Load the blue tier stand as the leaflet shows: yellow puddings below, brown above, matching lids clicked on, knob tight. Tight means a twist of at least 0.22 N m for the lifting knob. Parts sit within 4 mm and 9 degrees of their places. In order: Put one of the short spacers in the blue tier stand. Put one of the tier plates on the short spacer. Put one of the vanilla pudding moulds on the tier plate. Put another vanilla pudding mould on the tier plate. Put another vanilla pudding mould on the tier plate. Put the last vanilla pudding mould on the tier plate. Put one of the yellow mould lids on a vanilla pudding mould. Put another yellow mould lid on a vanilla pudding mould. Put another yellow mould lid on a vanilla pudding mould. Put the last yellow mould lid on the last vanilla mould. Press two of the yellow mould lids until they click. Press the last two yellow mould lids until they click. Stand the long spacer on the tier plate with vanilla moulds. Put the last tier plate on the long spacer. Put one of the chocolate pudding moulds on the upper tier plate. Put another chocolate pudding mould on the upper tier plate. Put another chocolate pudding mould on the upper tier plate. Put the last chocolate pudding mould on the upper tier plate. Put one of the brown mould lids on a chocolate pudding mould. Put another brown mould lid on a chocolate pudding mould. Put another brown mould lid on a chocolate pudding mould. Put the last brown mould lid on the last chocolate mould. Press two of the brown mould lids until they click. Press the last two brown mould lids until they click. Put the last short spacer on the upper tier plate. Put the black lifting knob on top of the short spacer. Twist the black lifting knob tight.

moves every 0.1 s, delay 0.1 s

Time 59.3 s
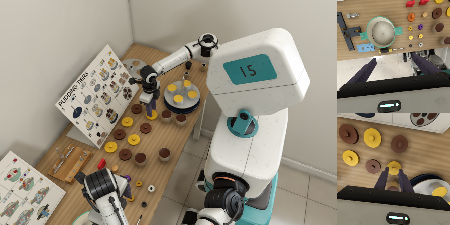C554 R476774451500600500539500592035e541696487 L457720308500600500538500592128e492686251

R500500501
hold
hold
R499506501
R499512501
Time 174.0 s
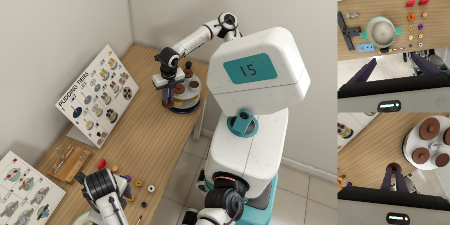C554 R501741446499600500591501540014e562673491 L457720308500600500538500592128e493686251

R535485535500502499500
R535486535
R536490535501501498500e544514509
R536494535501501498500e543516506
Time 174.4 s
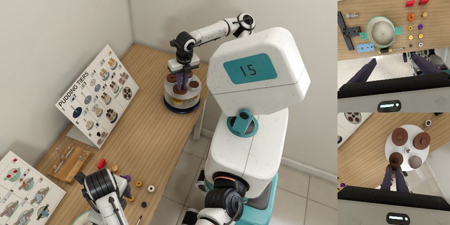C554 R516735461499600500592501539014e582679497 L457720308500600500538500592128e493686251

R534502532
R529511528500501499500
R518516518
R508516508
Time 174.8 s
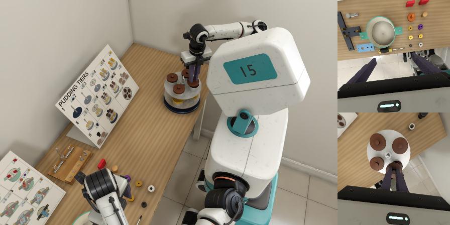C554 R528738473499600499593501537014e597689498 L457720308500600500538500592128e492686251

R502510503
hold
R500500500
hold
R500500500
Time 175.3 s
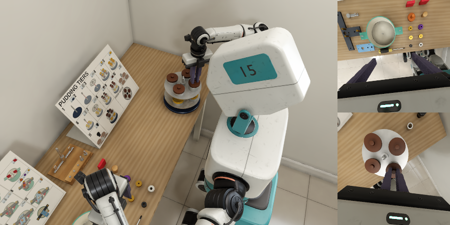C554 R529741473500600500593500537014e598690499 L457720308500600500538500592128e492686251

R500504500
R499508500
R499508500
R500506500
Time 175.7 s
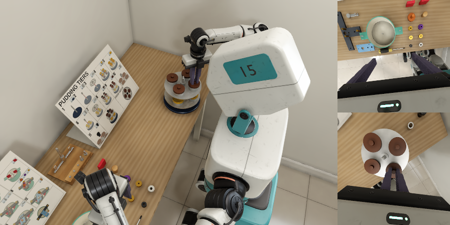C554 R528743473500600500593500537014e598691499 L457720308500600500538500592128e492686251

hold
hold
R500500500
hold
R500500500500500500519
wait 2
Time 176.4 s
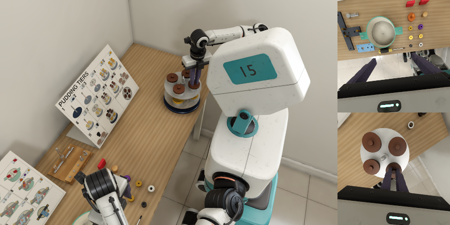C554 R529744473500600500593500537014e598691499 L457720308500600500538500592128e492686251

hold
R500499500500499500500
R499492500500495500500
R498485501500490500540
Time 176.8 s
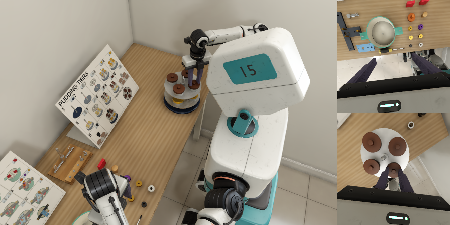C554 R529744473500600500592500539033e598691499 L457720308500600500538500592128e492686251

R496483502500486500540
R494484503500484500540
R492489503500484500531
R490493504500484500500
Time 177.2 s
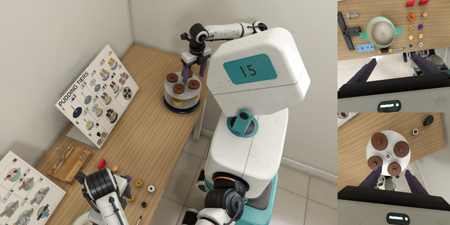C554 R526737474500600500581500558103e595688499 L457720308500600500538500592128e492686251

R490497505501484500500
R489500505501484500500e493494500
R489502505500484500500e493493499
R489502505500484500500
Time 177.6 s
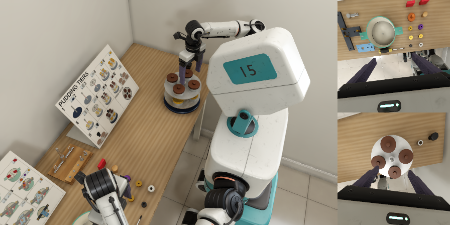C554 R522736476500600500564500576105e591685499 L457720308500600500538500592128e492686251

R488504505500485500500
R488507505500486501500
R491510504500489501500
R493510503500491500500
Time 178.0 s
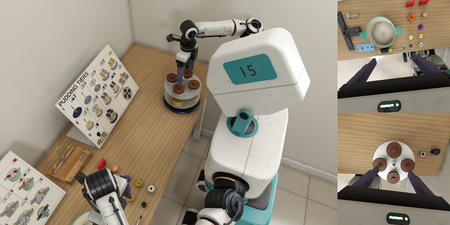C554 R517738479500600500546500589105e588685499 L457720308500600500538500592128e492686251

R496507501
hold
hold
hold
